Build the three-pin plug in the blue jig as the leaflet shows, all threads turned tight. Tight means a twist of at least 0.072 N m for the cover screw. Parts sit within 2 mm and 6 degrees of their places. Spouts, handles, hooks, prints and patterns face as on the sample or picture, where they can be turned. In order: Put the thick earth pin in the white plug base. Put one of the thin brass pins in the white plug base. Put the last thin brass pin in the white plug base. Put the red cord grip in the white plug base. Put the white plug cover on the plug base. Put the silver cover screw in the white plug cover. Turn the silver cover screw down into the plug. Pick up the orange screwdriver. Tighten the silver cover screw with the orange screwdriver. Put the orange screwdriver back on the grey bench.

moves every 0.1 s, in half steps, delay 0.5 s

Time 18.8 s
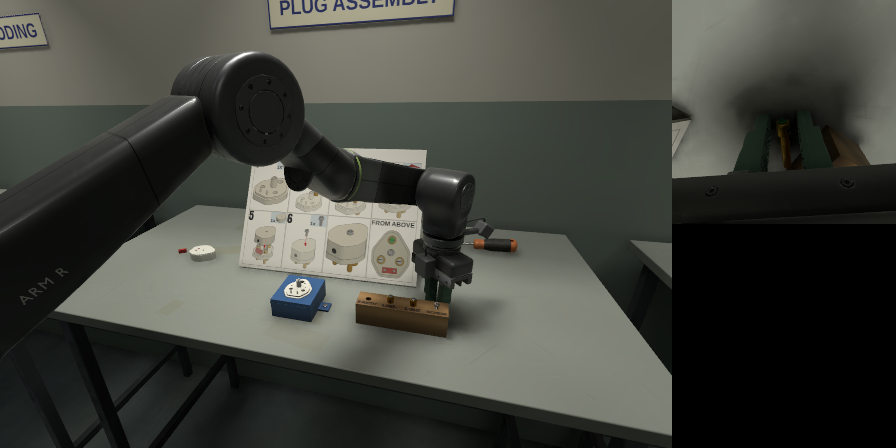C522 R544603389500600500543500410023e476506340

hold
hold
R497494499
R498486501
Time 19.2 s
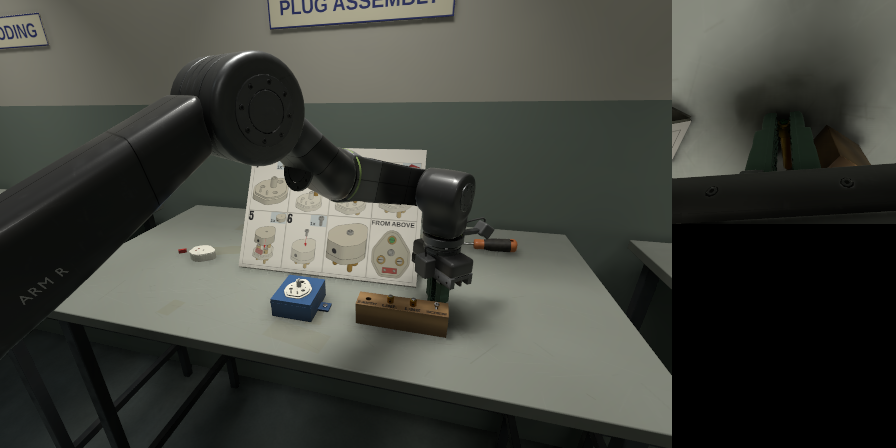C522 R545603389500600500542500409011e476506340

R499466503
R499446503500506500500
R493418497500532500500
R482404483500558500500
R460426452500570500500
R442460421500574500500
R433484405500576500500
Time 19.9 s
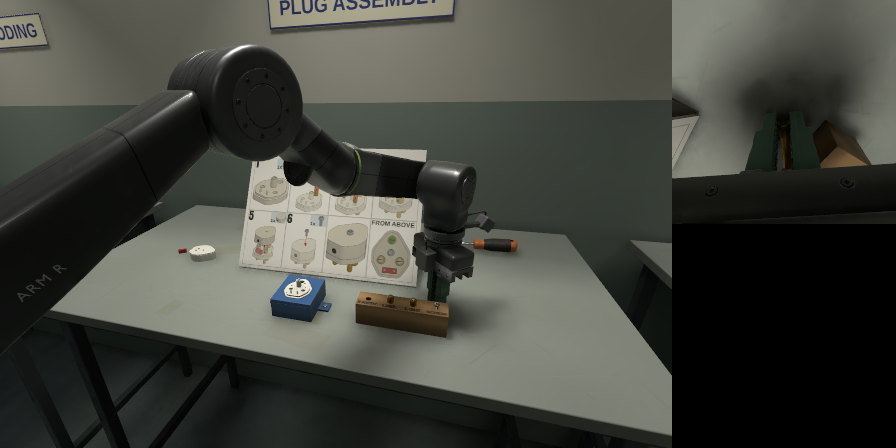C522 R545597390500600500541500409011e475503339

R433504405500576500500
R441538417498576501500
R454566435498574501500
R473580463500566500500
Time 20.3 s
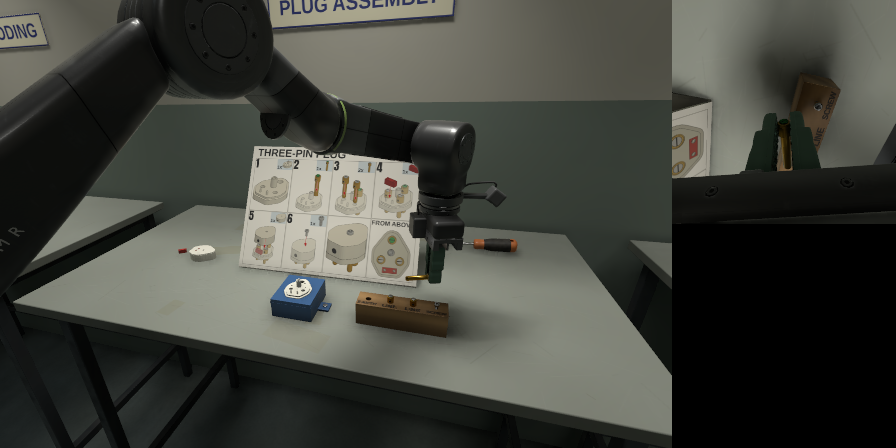C522 R537582380500600500492500400011e468484331

R489576488500554500500
R496556498500530500500
R497530499502510499500
R496510498
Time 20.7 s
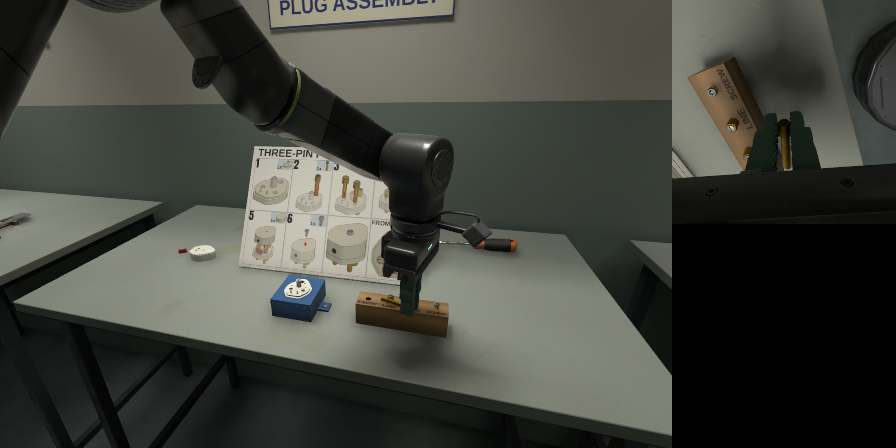C522 R526587363500600500444500417011e463473324

R497504499500500500514
hold
hold
hold
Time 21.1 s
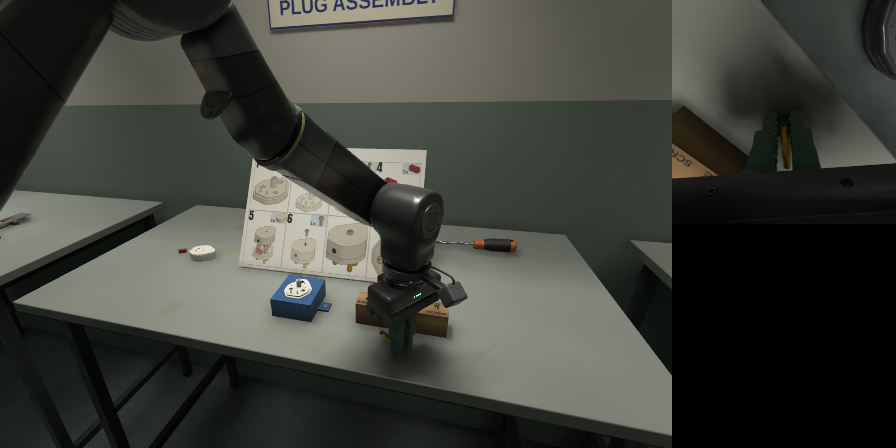C522 R524602361500600500421500439011e467478326

hold
hold
hold
hold
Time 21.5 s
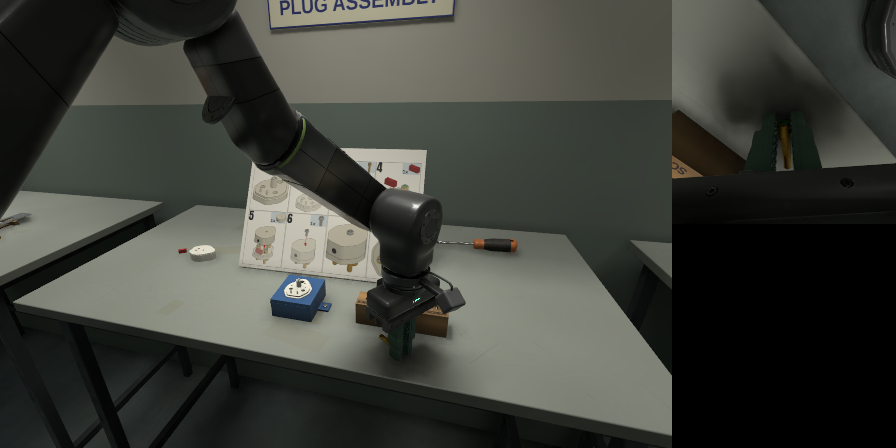C522 R524603361500600500420500440023e467479327

hold
R497496499
R497494499504502502500
R496492498519502514500
R496492498537502526500
R499490498546502532500
R497488499547502534500
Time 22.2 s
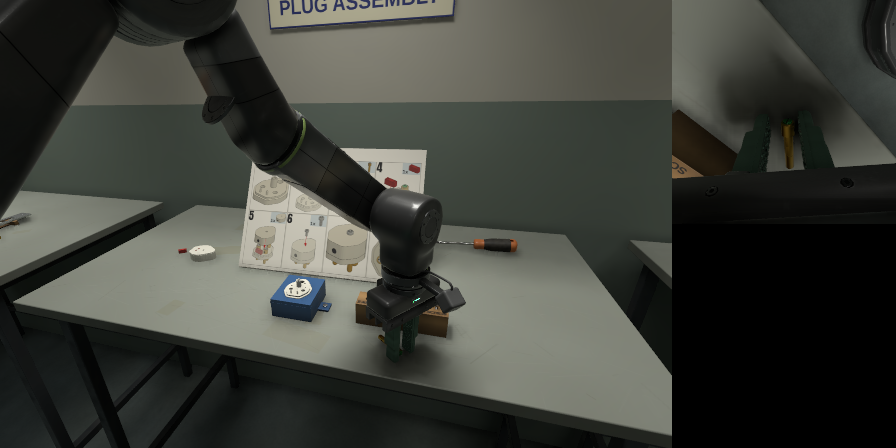C522 R524603361500600500420500440025e467479327

R496490501548502535500
R496490501548500535500
R496492501543500531500
R494494502536502524500
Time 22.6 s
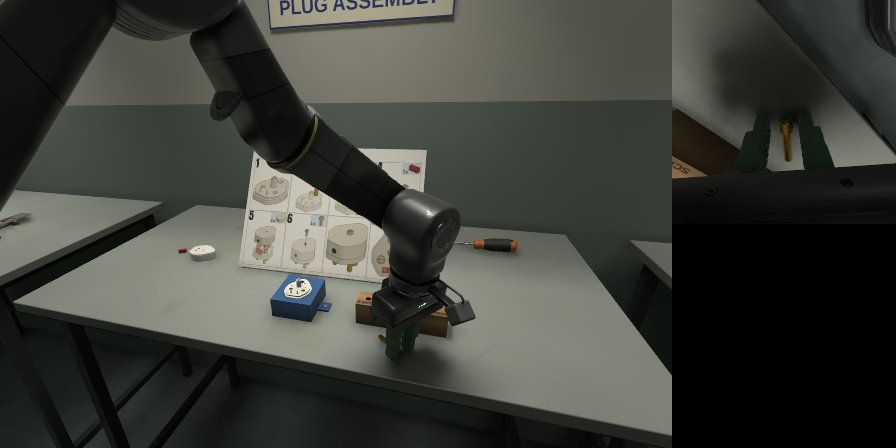C522 R523602361487597518419500441025e473479319

R494496502523502516500
R494498499510500508500
hold
hold
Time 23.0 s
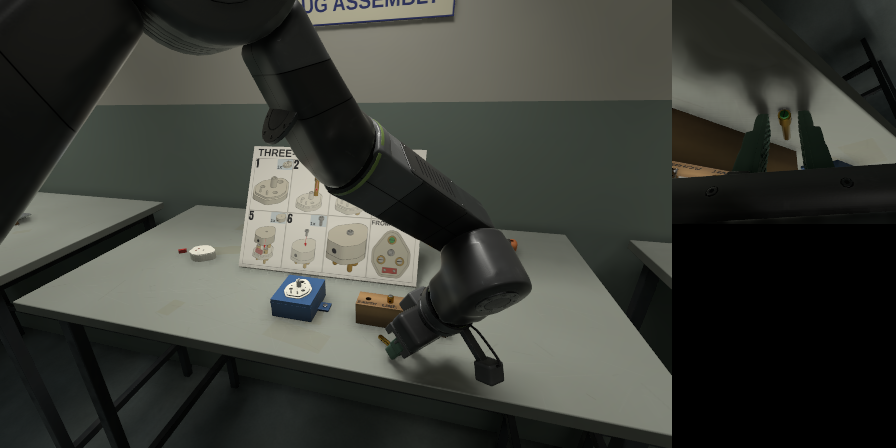C522 R523600361464579550419500442025e485485310

hold
R497502499
R497504499
R498504501
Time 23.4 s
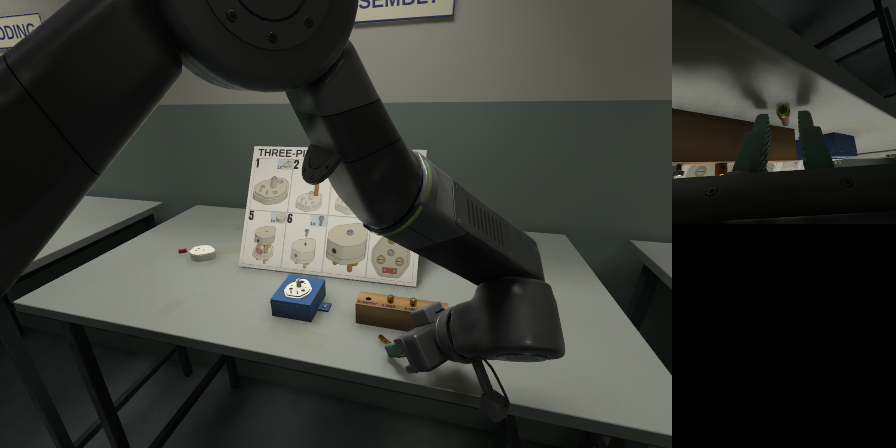C522 R522600361457567560418500442025e489488308

R498504501
hold
hold
R499498498503500501476
hold
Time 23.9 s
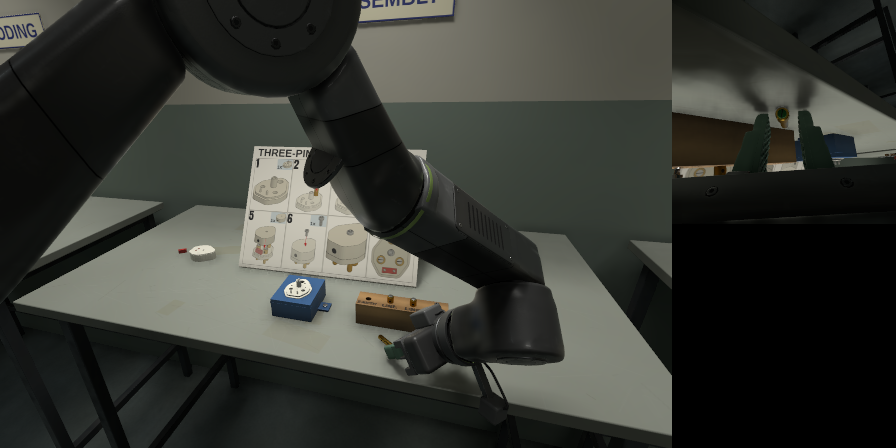C522 R522601361457567560418500442025e489489308

R497498499500500500500
R496498498
hold
hold
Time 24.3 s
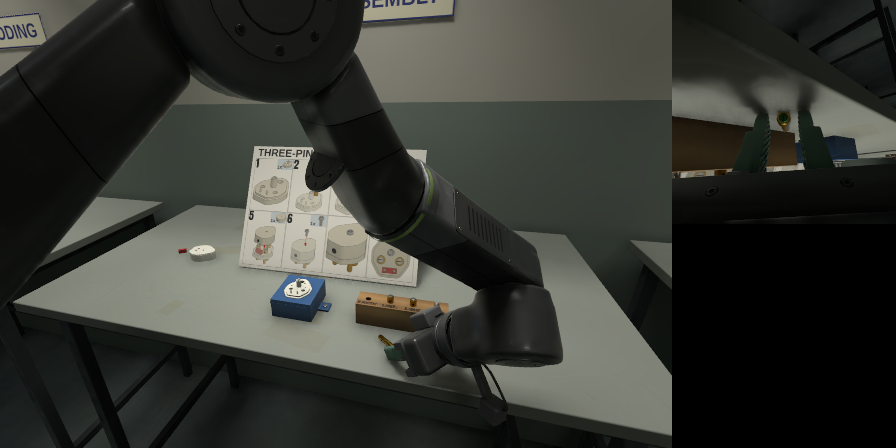C522 R522601362457567560418500442025e490490308

hold
hold
R497496499
R497492499
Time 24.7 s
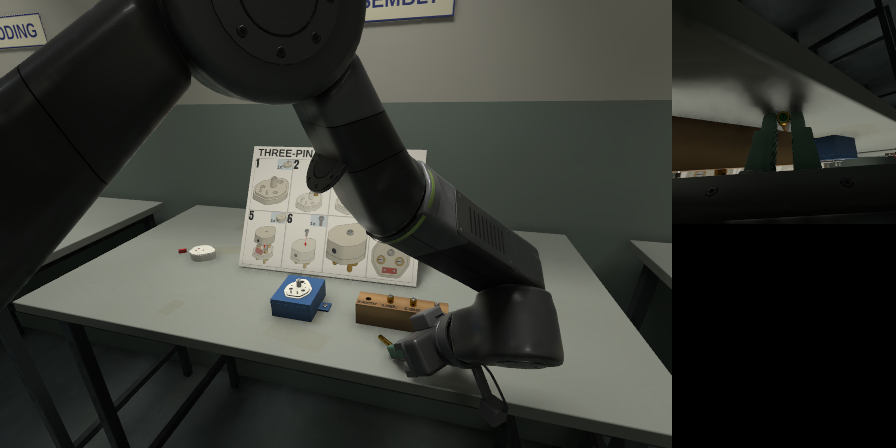C522 R522602361457567561418500442011e490490308

R497482499501498497500
R497472499503494493500
R499464498515480476500
R499458498523464456500
R497454499528454445500
R497454502529450442500
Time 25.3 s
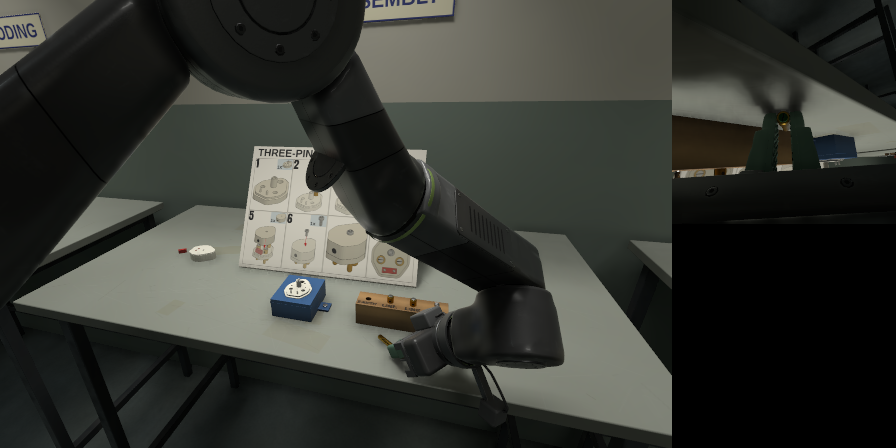C522 R522601361457567561419500442011e489488308

R497454502526450442500
R495454503526448442500
R491456508524448443500
R491458516521448442500
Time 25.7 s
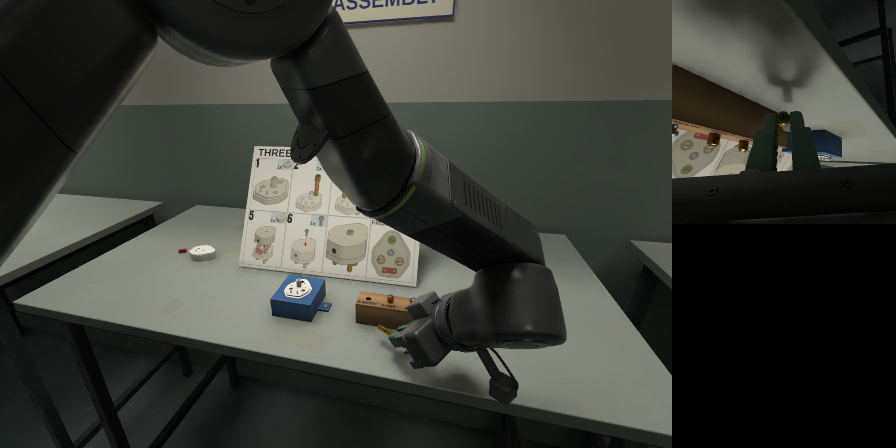C522 R522594361460568561430521432011e485483307

R488462522520446441500
R486468526520446441500
R482480531517446440500
R479488536517446440500
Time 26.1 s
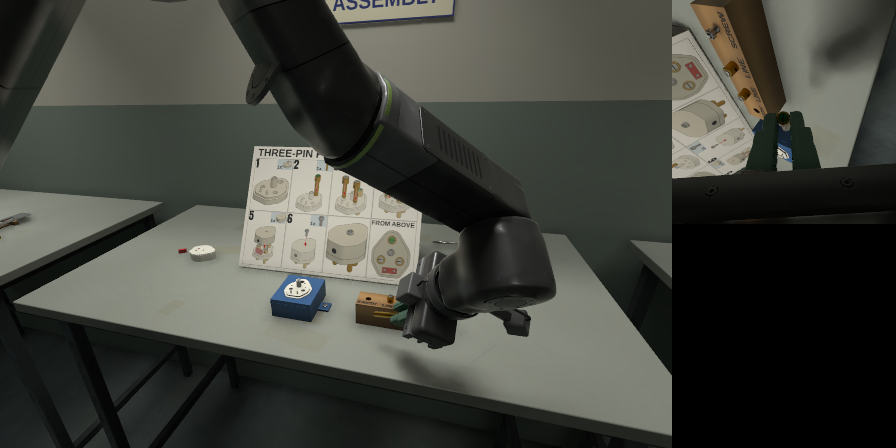C522 R522583362469572562485561422011e476472304

R478494539516446441500
R480498538513446441500
R480502538510444440500
R481506537510446440500
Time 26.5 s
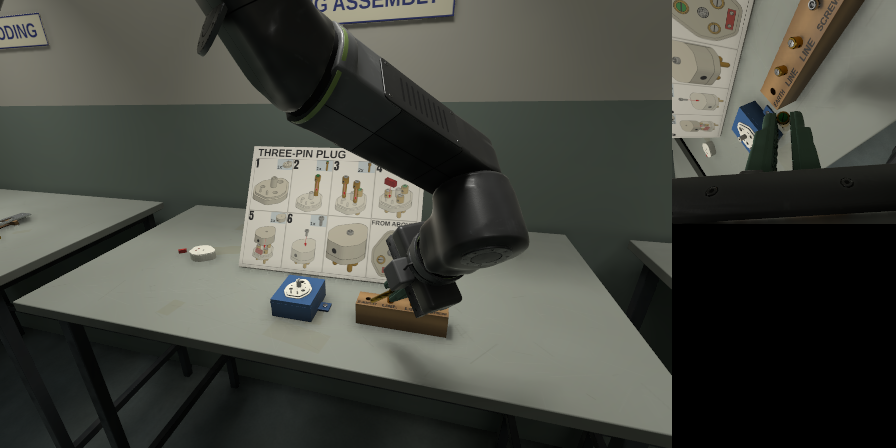C522 R519576368477575562544565438011e469466306

R482512531509450446500
R487516523505458453500
R492516513503474472500
R497512502502490489500
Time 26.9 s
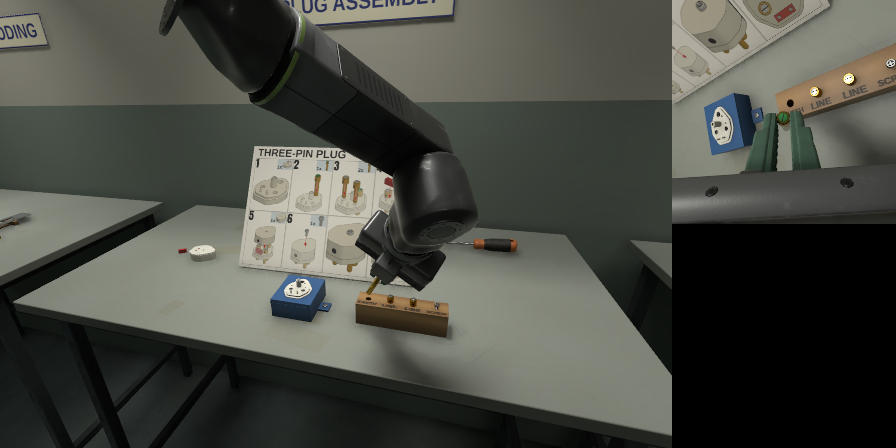C522 R515575377486577563588539473011e463464309

R498506497501496497500
hold
hold
R497500499
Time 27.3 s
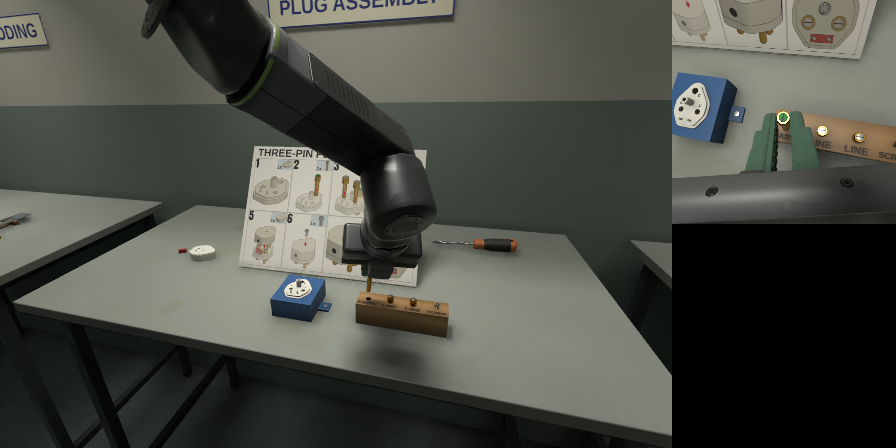C522 R512578383493577563600505505011e461464312

R497504499498500501500
R497506499
R499508498497500499500
R498508497
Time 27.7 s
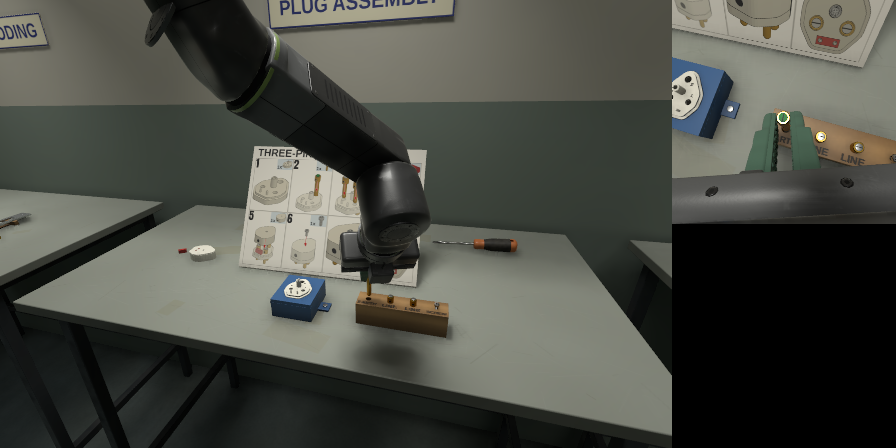C522 R512580383493578563599500511011e461465313

R496508498
R497510499
R499510498
R497508499
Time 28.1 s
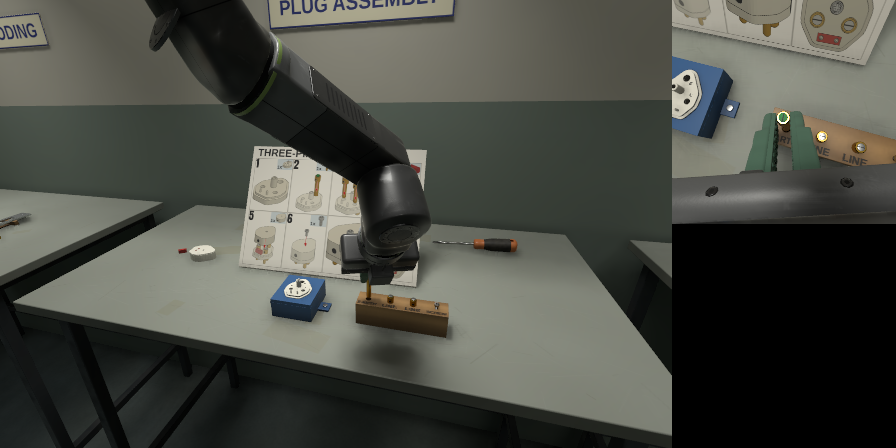C522 R512582383493578562599501511011e462466314

R496508498
R496510498
R499510498
R499510498
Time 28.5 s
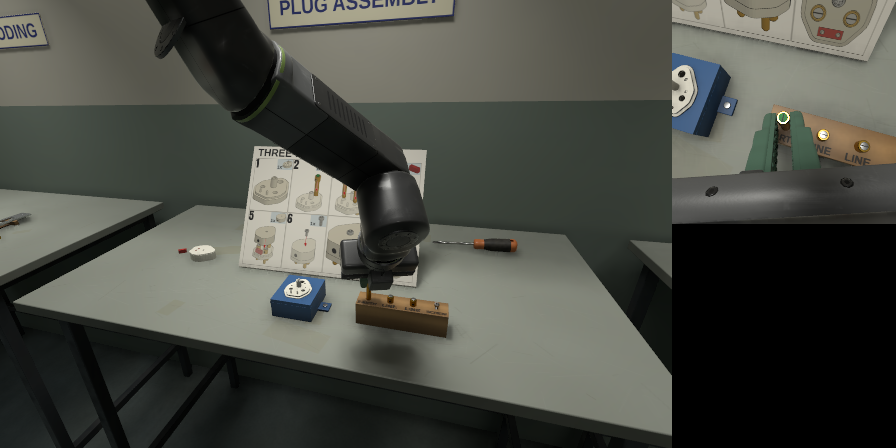C522 R512584383493579561599501511011e463467315

R497508499
R497508499
R497508499
R499510498
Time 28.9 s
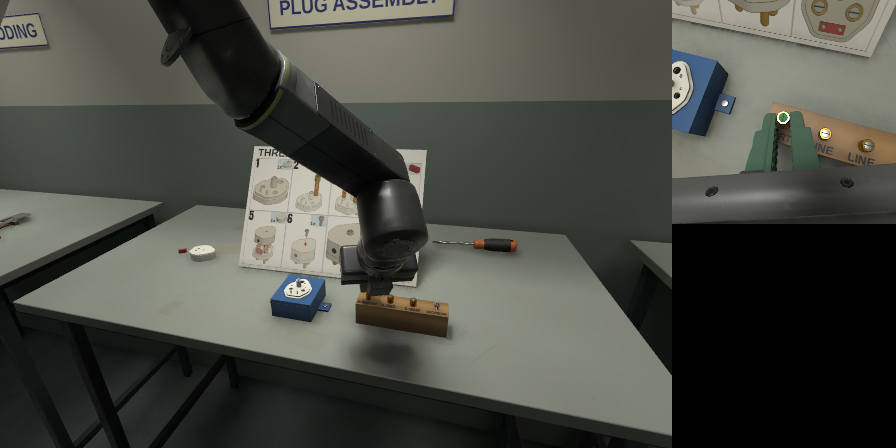C522 R512586383493579562599501511011e464468316

R499510498
R499508498
hold
hold
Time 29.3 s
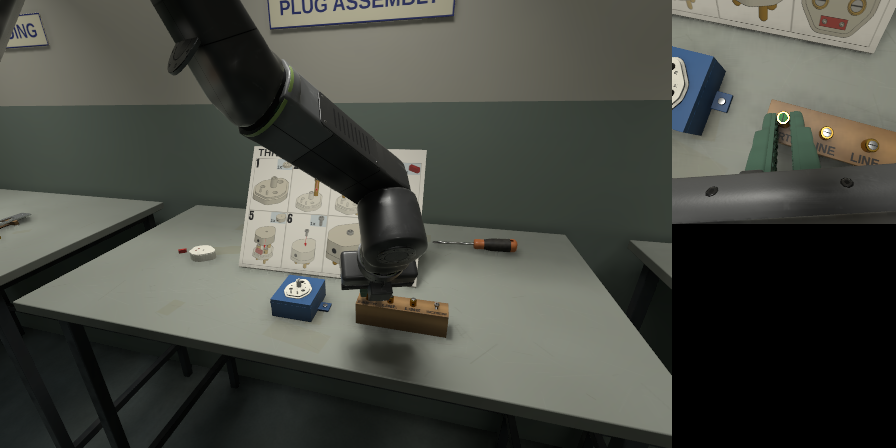C522 R512589383493579561599501511011e465469317

R496498498
hold
hold
hold
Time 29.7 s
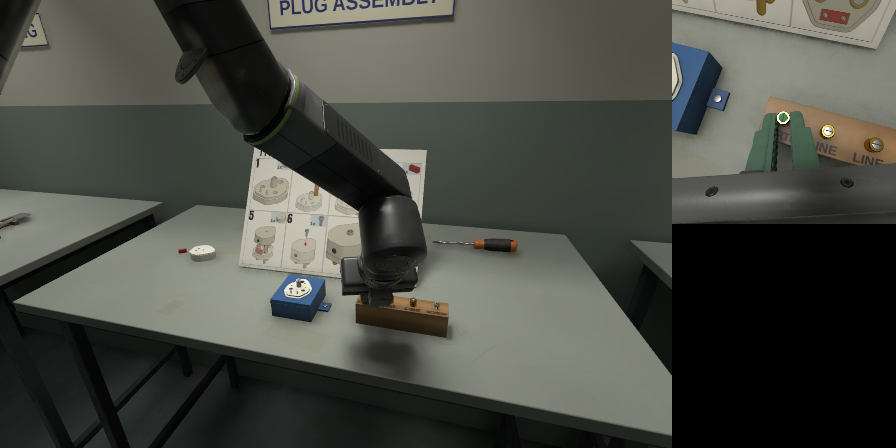C522 R512591383493579561599501511011e466471317

R497498499500500500510
hold
hold
hold
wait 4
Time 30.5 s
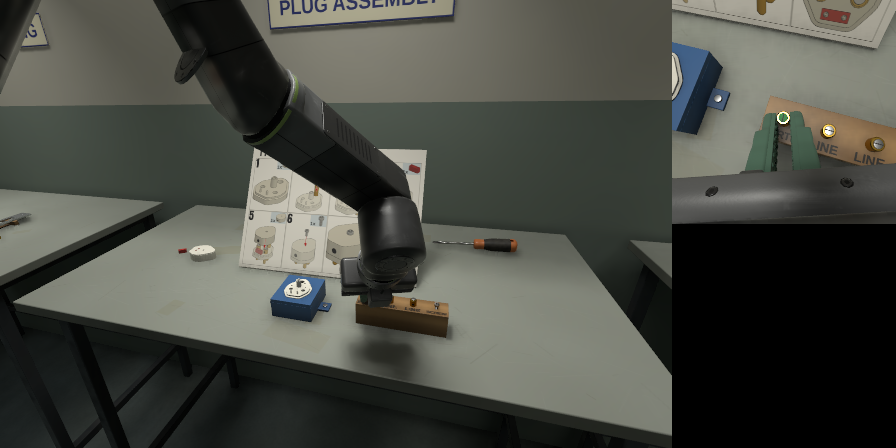C522 R512591383493579561599501511011e466471317

R499498498498504501504
R499498498497508502500
R498496501492518503500
R498496501487530506500
R497496502484540508500
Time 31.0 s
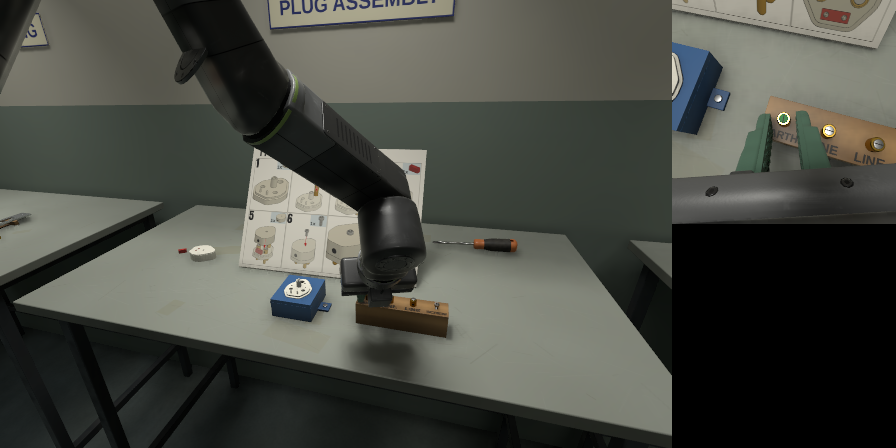C522 R512591383493579561599501511021e466471317

R498496501483546507500
R498494501484548506500
R498494501488546503500
R498496501489544502500
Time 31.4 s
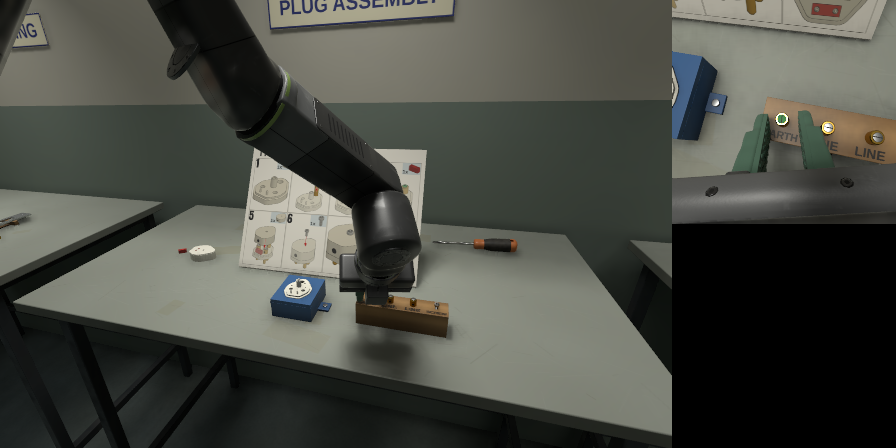C522 R512591383497581558600504500025e464470318

R499498503491544501500
R500498500493542500500
R500498500494540499500
R500498500496538498500
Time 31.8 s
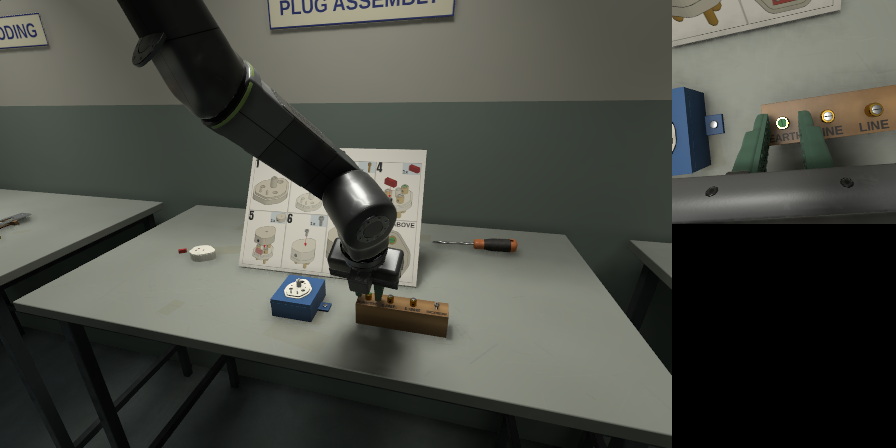C522 R512590384512588545592507462025e455467322

R500500500498538497500
R502502499499538496500
R502500499500538493500
R501500497500540493500
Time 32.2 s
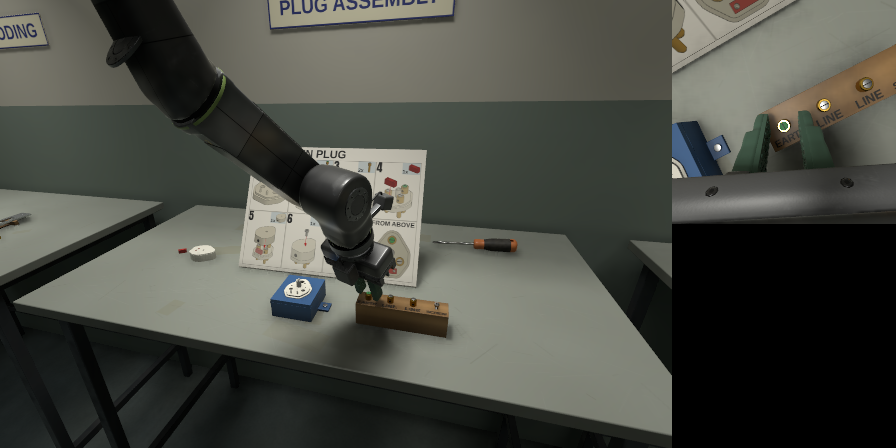C522 R513590384523591535578504438025e451467325

R502500499502540492500
R502500499503538491500
R502500499504536492500
R501500497504524495500
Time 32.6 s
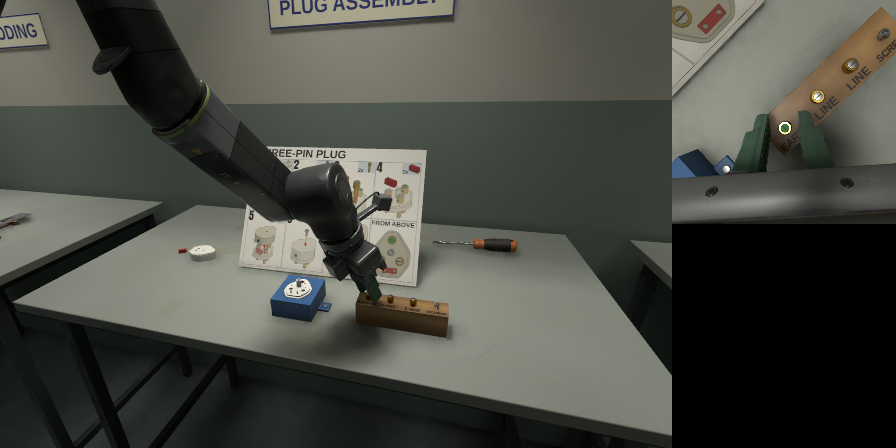C522 R513590384534591525557501418025e448468329

R499500498502512496475
hold
hold
hold
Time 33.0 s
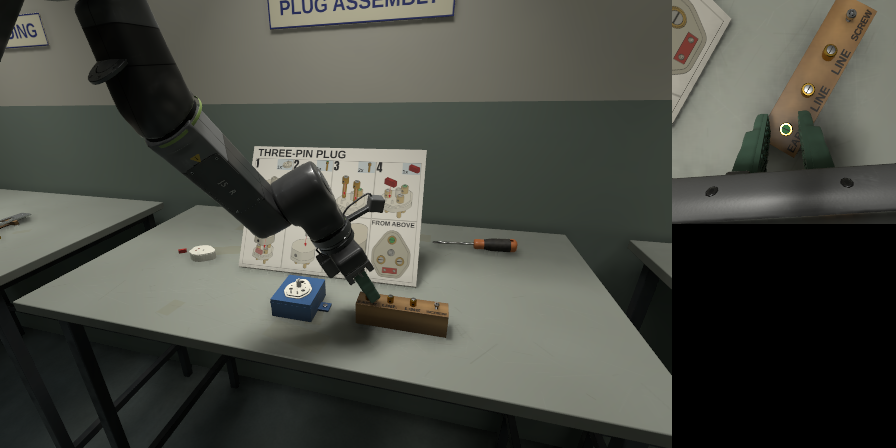C522 R513591384546588514531499405025e447469332

hold
hold
hold
hold
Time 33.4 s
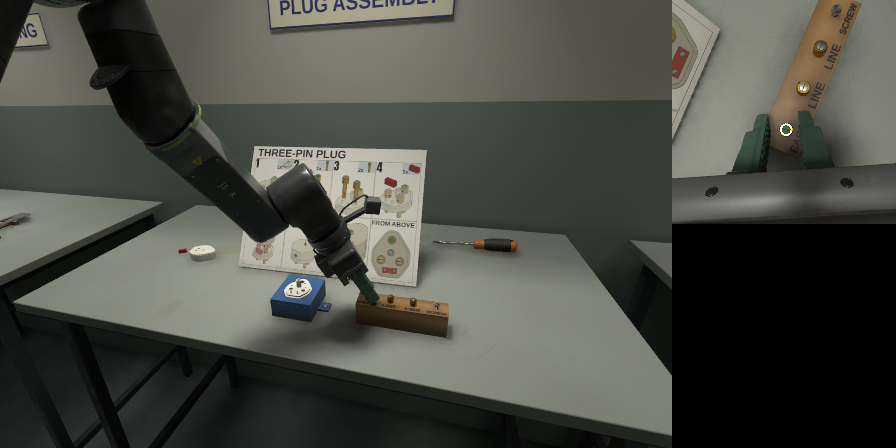C522 R514591384549587511523500403021e447470333

R499494498
R499488498
R497474499
R497460499
R499450498
R497446499498494501500
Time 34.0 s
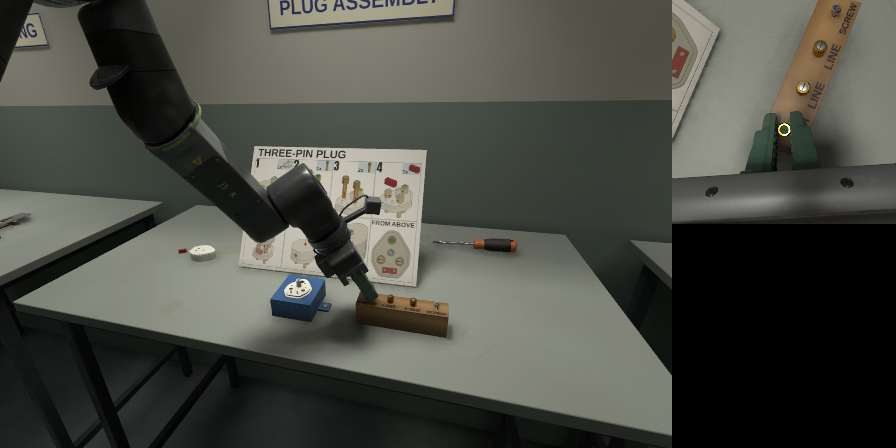C522 R514591384549587511523500403011e447470333

R483450507494474506500
R466460513492454510500
R455474519492444513500
R448486523493438512500
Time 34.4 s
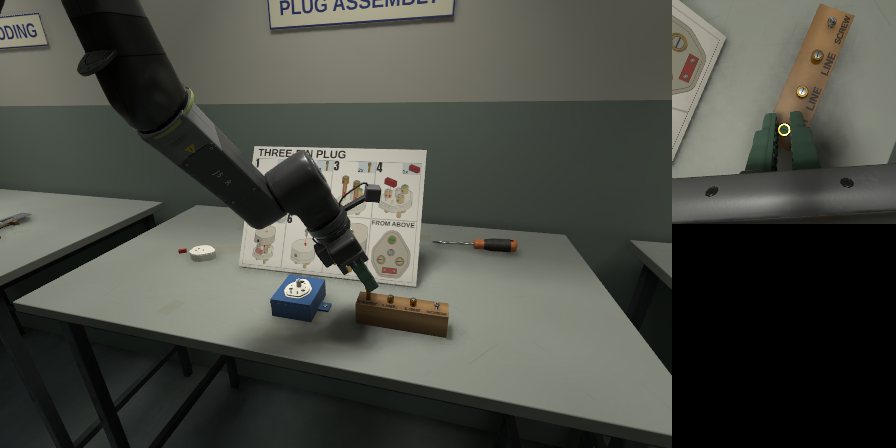C522 R514585384549587511523500403011e445468331

R443494526496434508500
R440496526499434506500
R440496526502434506500
R442498525505434504500
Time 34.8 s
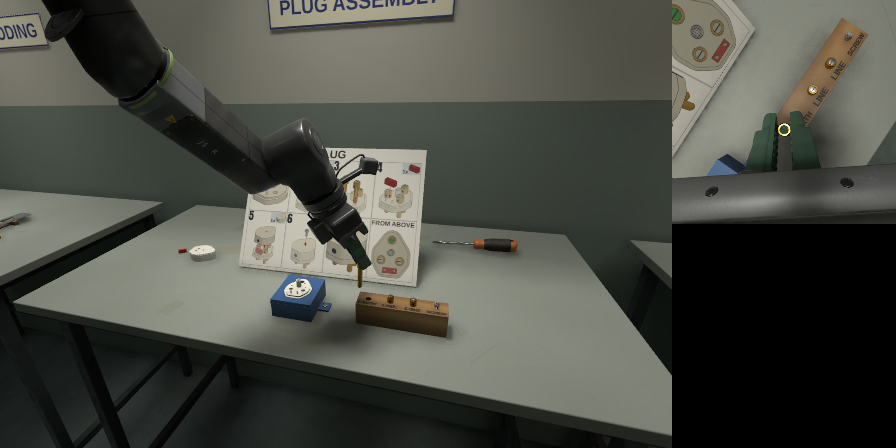C522 R509575386540590519546498411011e440461325

R442502525507434500500
R442504525511434498500
R448512523515438497500
R459520518515446497500
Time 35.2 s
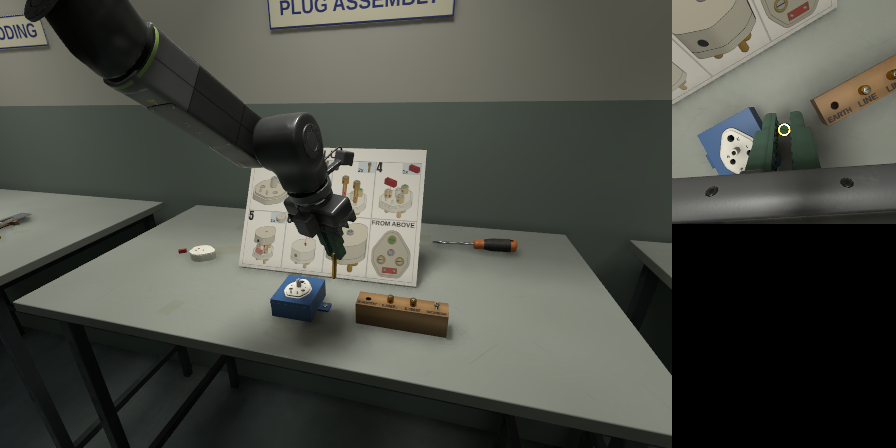C522 R496574392522592532582500443011e437458322

R477522508509468496500
R491518501503488498500
R498510497
hold
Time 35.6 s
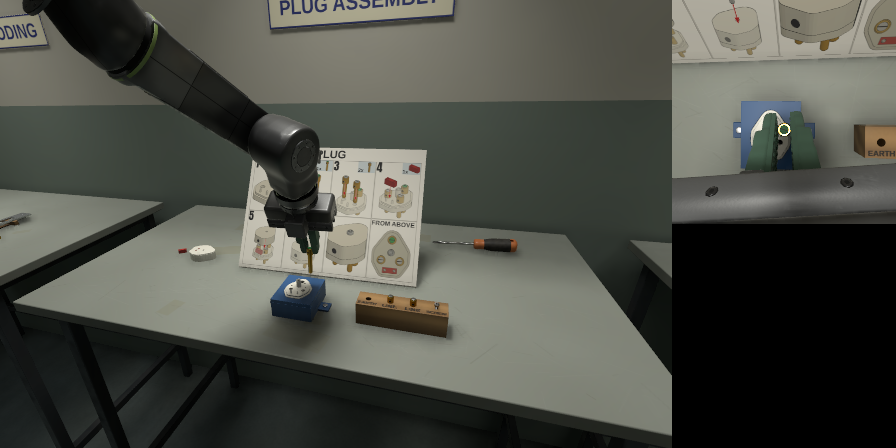C522 R484575399503589545599502490011e437458321

hold
hold
hold
hold
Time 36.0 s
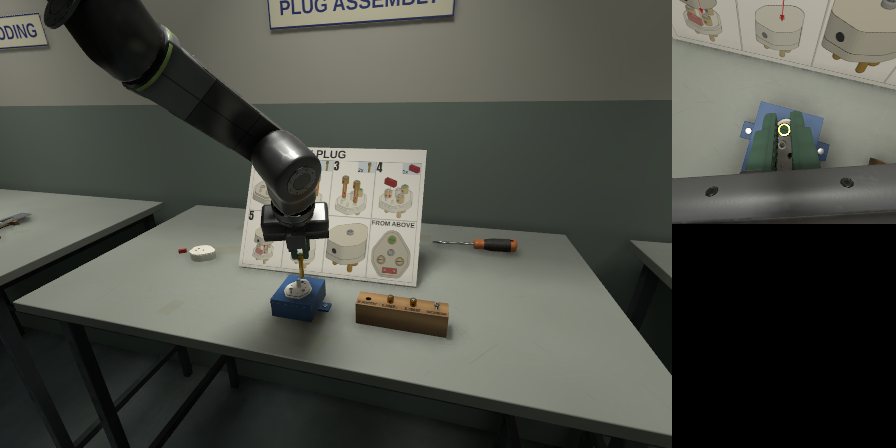C522 R479579401495587550600500510011e439460323

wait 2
R499502498
R499506498
R499508498
R499510498
R499510498
R499508498
R499508498
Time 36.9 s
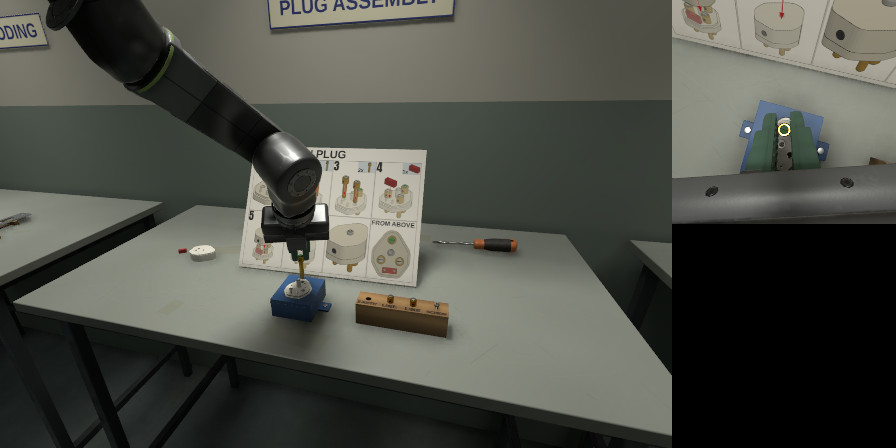C522 R480580400495587550600500510011e440460324

R499508498
R499508498
R499510498
R499510498
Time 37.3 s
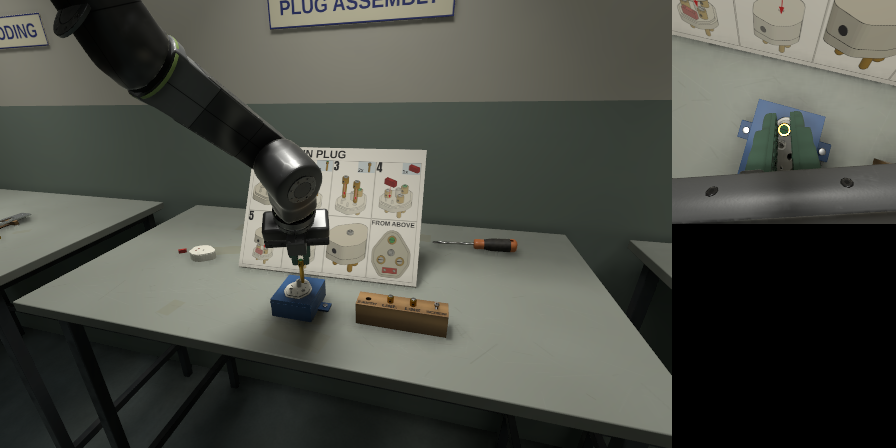C522 R480582400495587550600500510011e440461325

R499508498
R499508498
R499508498
R499508498
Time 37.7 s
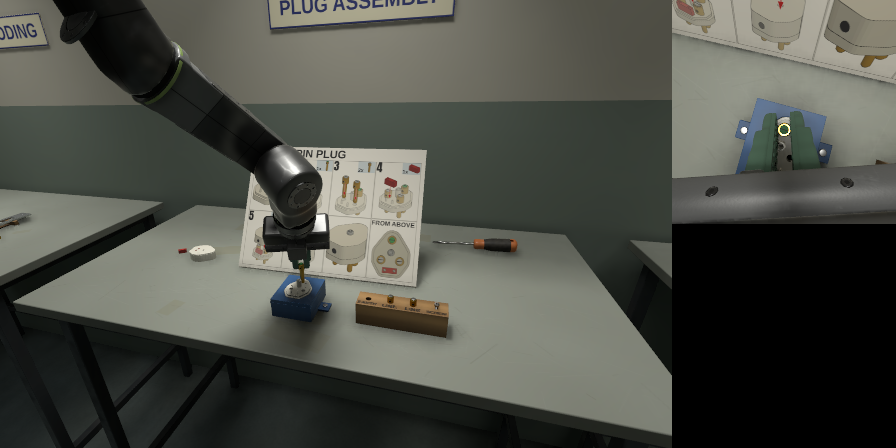C522 R480584400495587550600500510011e441462326

R499510498
R499510498
R499508498
R498508497
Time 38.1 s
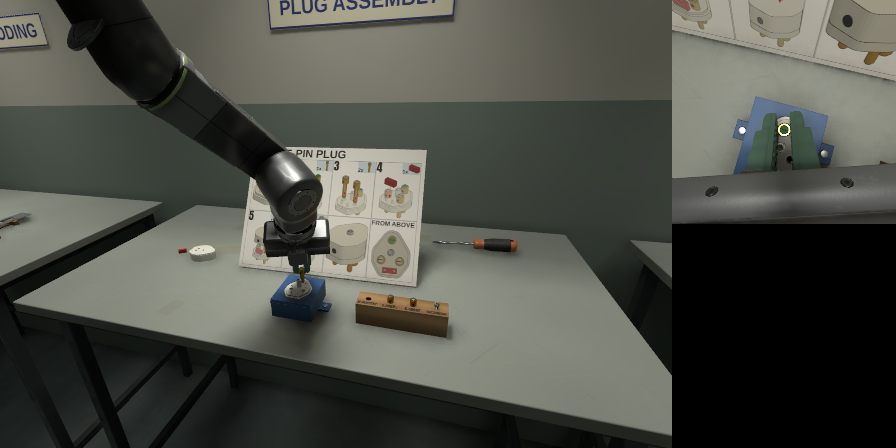C522 R480587400495587550600500510011e442464328

R498510497
R499508498500498500510
R500502500500498500506
hold
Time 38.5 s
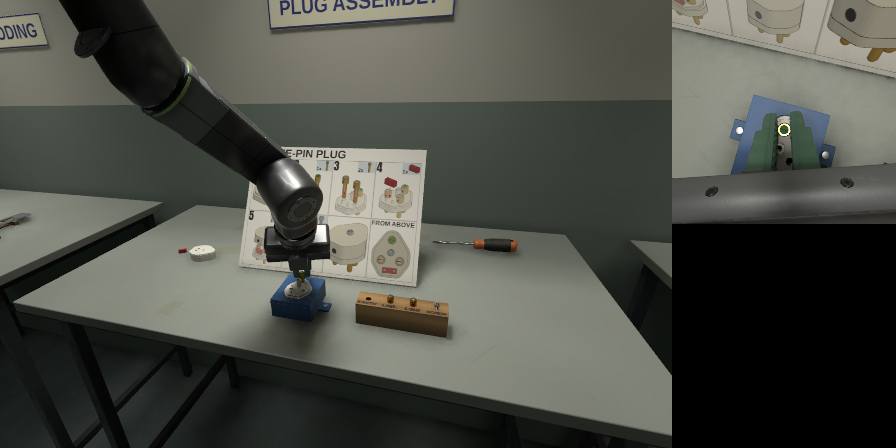C522 R480589400495587550600500510011e443465328

hold
hold
hold
hold
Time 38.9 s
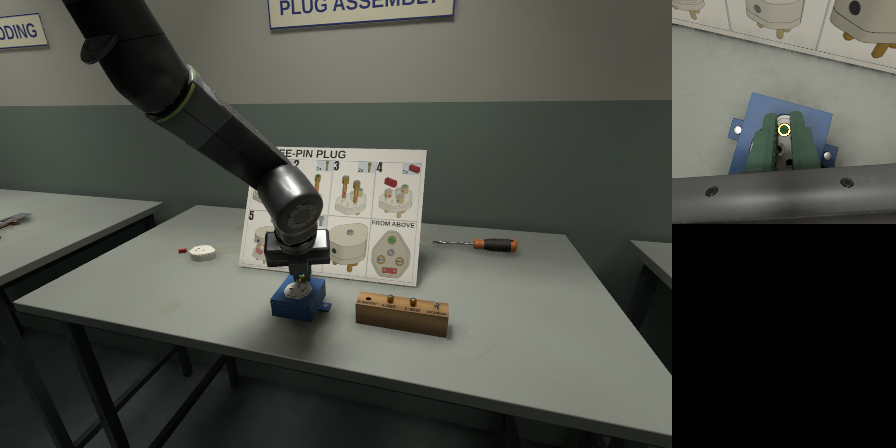C522 R480591400495587550599500511011e443466329

hold
hold
hold
hold
